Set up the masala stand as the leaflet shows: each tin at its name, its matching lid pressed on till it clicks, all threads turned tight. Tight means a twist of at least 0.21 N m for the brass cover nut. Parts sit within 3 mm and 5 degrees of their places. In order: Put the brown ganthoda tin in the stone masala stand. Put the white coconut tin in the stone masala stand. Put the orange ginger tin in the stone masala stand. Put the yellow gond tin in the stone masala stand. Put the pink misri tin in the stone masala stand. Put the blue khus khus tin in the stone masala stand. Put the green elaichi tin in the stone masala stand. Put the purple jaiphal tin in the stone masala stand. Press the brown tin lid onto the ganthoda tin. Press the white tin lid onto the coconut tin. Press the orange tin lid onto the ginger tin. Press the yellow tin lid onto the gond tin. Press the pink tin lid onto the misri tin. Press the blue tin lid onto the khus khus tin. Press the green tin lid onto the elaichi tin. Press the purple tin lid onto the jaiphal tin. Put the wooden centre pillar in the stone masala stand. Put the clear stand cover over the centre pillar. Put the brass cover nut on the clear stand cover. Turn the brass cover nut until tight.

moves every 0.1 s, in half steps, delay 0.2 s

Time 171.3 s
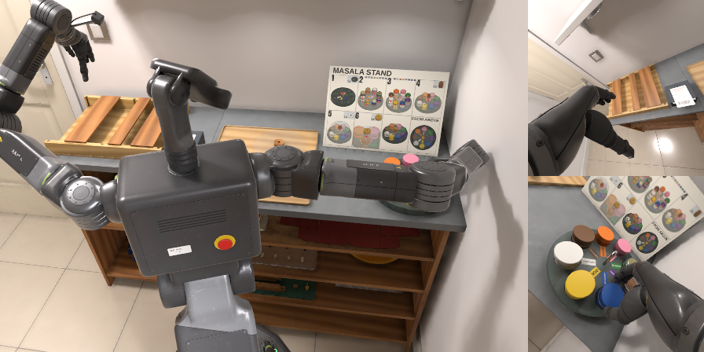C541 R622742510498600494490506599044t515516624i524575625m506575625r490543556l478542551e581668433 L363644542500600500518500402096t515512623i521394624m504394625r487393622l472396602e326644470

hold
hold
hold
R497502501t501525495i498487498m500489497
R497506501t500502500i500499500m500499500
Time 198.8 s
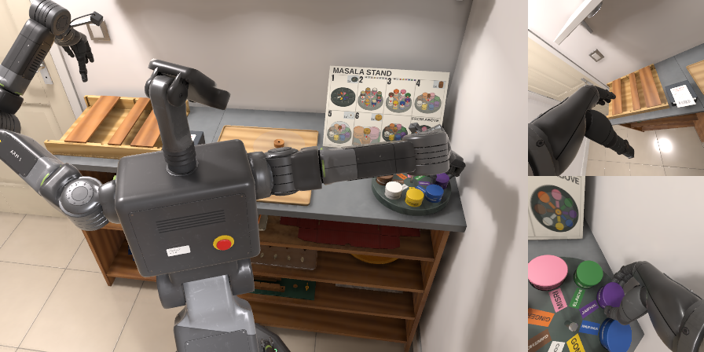C541 R631744524495600499590505543044t514517624i525576625m506577625r490543556l478541551e582658450 L363644543500600500518500402096t515512623i521394624m504394625r487393622l472396602e327644471

hold
hold
hold
hold
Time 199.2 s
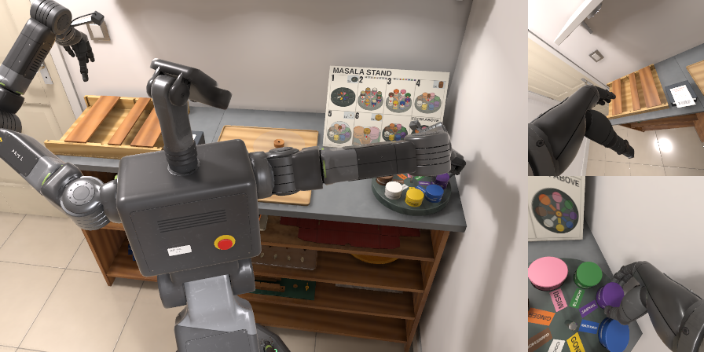C541 R630743524495600498590505543044t514517624i525576625m506577625r490543556l478541551e582658449 L363644543500600500518500402096t515512623i521394624m504394625r487393622l472396602e327644470

R498502499t502522495i498488498m500489497
R498506499t500501500i500500501m500499500
R498508499t500499500i500501500m500501500
R497506501t500499500i500501500m500501500
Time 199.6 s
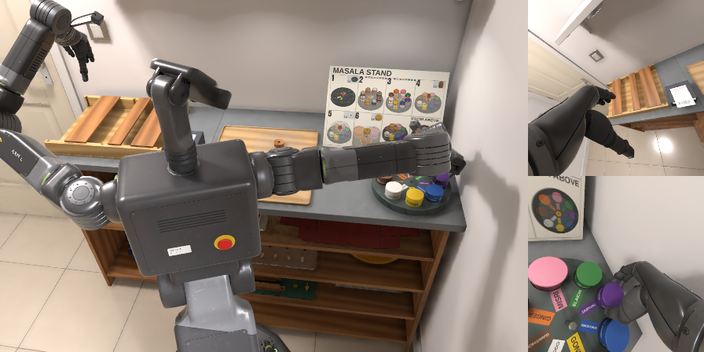C541 R631743524495600499590505543045t514516624i525576625m506577625r490543556l478541551e582658449 L363644543500600500518500402096t515512623i521394624m504394625r487393622l472396602e326644470

Rt500499500i500502500m500502500
R497498501t500499500i500503500m500503500
R498492499t501492500i500507500m500508500r500499504l500500502
R496482501t501494500i499505500m500506500r500499503l500499503
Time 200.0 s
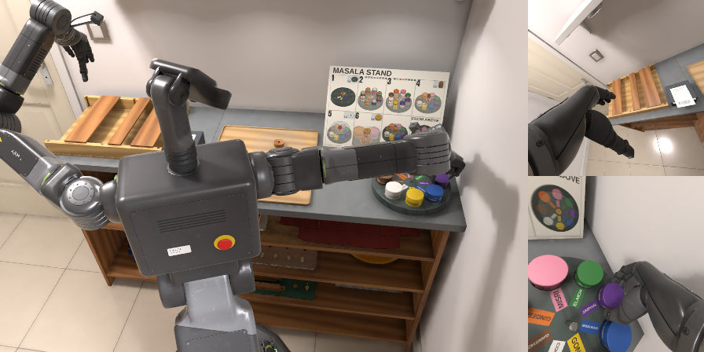C541 R630744524495600499590505543051t514514624i525579626m506580625r490543556l478541551e582658450 L362644543500600500518500402096t515512623i521394624m504394625r487393622l472396602e326644470

R486460504500498500500t501497500i499502500m500502500r500498506l501498506
R470442507500496500500t500501500m500498500r500499504
R438436515500490500500t500502500l500500503e497488465
R403446524501486498500r500500502l500500502
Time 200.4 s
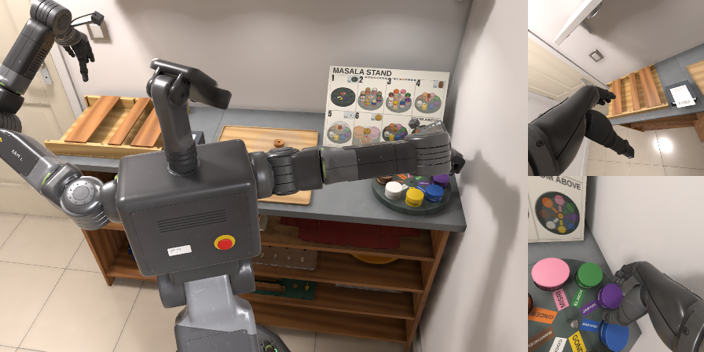C541 R629740525495600499590505544061t515508624i524584626m506585625r490541561l479540556e582657449 L363644543500600500518500402096t515512623i521394624m504394625r487393622l472396602e326644470

R370466534501482498500r500500502l500500502
R352484538501478498500r500500502
R342496541500476500500r500500502
R337500543500476500500
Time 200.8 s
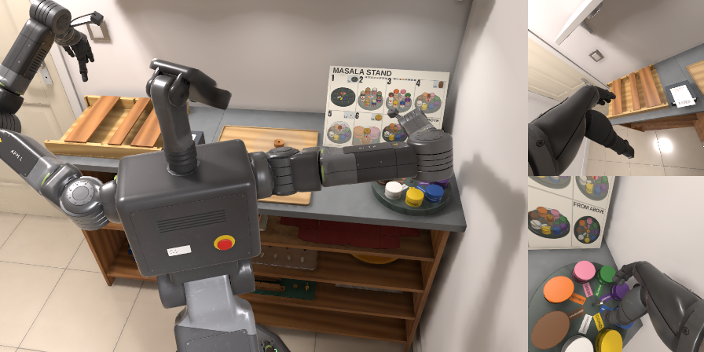C541 R610731529496600499585504552059t515510624i524584626m506584625r490541564l478539559e581654443 L362644542500600500518500402096t515512623i521394624m504394625r487393622l472396602e326644470

R338500542500476500500
R338500542500476500500
R338498540500476500500
R336498541500476500500
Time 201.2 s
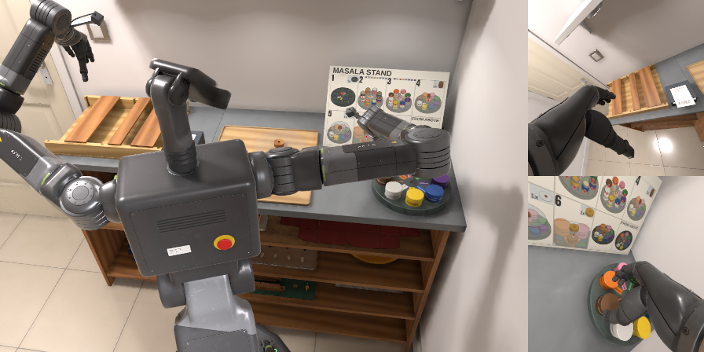C541 R580731537497600498576503565059t515510624i524584626m506584625r490541565l478540559e582656447 L363644543500600500518500402096t515512623i521394624m504394625r487393622l472396602e327644470

R338498542500476500500
R340500540500476500500
R338498540500476500500
R340498540501476498500e458560621
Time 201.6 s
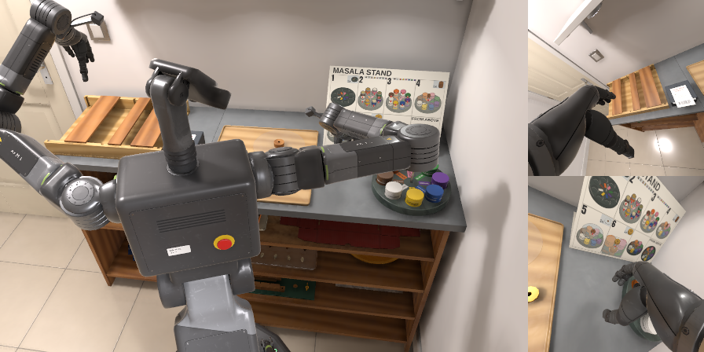C541 R550731544498600498565503576059t515510624i524584626m506584625r490541565l478540559e582664462 L363644543500600500518500402096t515512623i521394624m504394625r487393622l472396602e327643471

R338498540503476499500
R338498542503476499500
R339500538500476500500
R338498540500476500500
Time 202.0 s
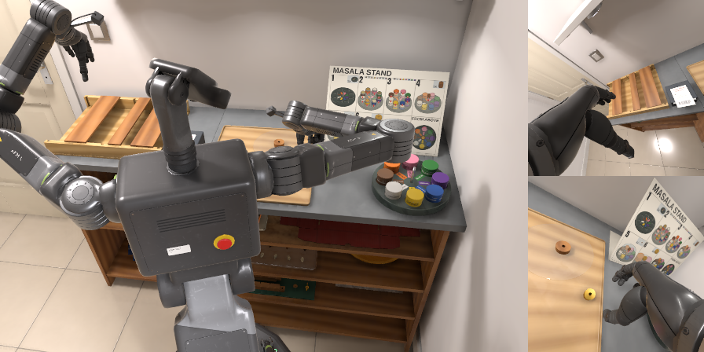C541 R515731553499600499551501586059t515510624i524584626m506584625r490541565l478540559e571678490 L362644543500600500518500402096t515512623i521394624m504394625r487393622l472396602e327643471

R341506538502476501500e394538605
R345516538503476499500e388534593
R357532534503478499500e392532575
R374546529502482501500e400534557
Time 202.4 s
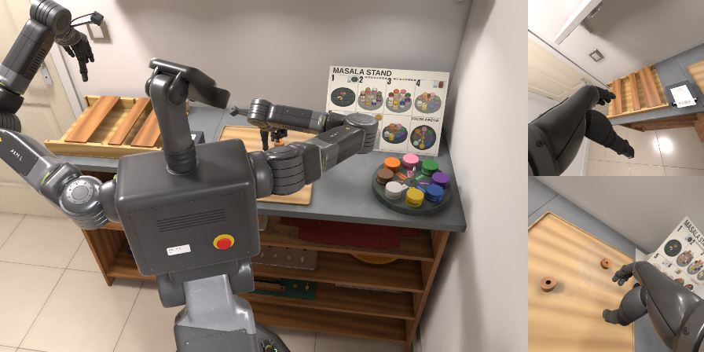C541 R489732560500600499538501592059t515510624i524584626m506584625r490541565l478540559e556685507 L362644543500600500518500402096t515512623i521394624m504394625r487393622l472396602e327643471

R402550521502486501500
R430544514502490501500
R459530507502492501500
R482516504
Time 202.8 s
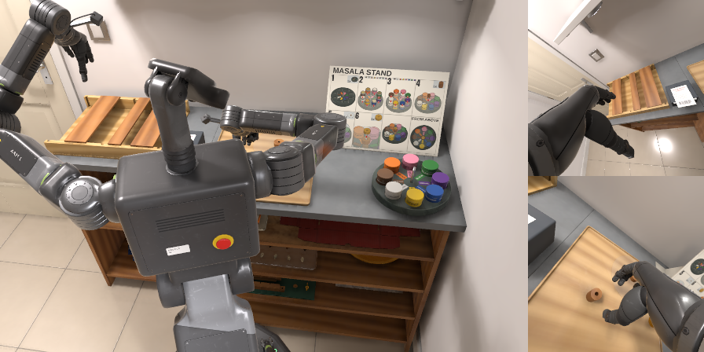C541 R466740566501600500527500596059t515510624i524584626m506584625r490541565l478540559e537691519 L362644543500600500518500402096t515512623i521394624m504394625r487393622l472396602e327644471

hold
R500500500
hold
hold
